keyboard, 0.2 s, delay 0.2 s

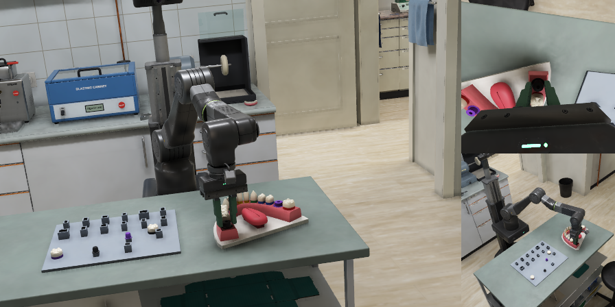R -64 626 1438, 0 100 0, -94 0 -33, 26. Base. Camera 1567, -3 30 95, 100 8 0

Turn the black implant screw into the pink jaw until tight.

> a1 q2
